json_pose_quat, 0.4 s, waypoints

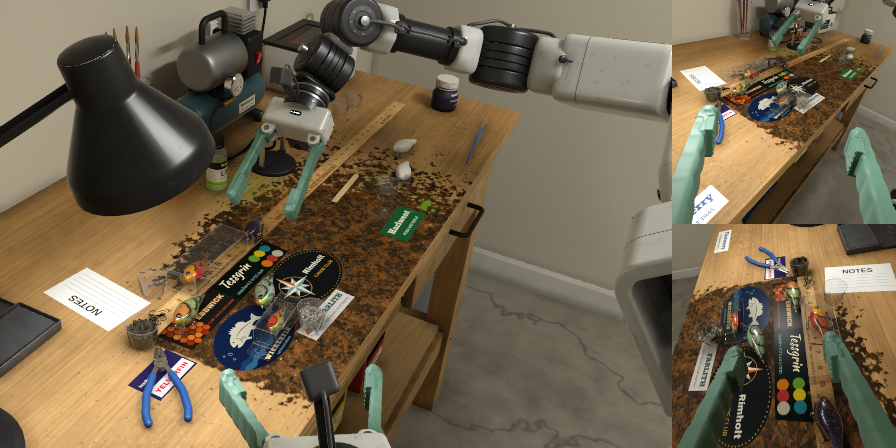R 695 66 102, -6 82 -57, 100 5 -2, 76. L 451 420 154, 55 -79 -28, -82 -57 -2, 124. Camera 244 898 671, 31 -78 -54, -90 -42 9
{"right": {"position": [0.695, 0.066, 0.102], "rotation": [0.343, -0.612, -0.640, -0.313], "gripper": 0.076}, "left": {"position": [0.451, 0.420, 0.154], "rotation": [0.272, 0.706, -0.377, 0.534], "gripper": 0.124}}

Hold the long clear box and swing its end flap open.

{"right": {"position": [0.741, 0.108, 0.091], "rotation": [0.304, -0.641, -0.635, -0.305]}, "left": {"position": [0.451, 0.420, 0.153]}}
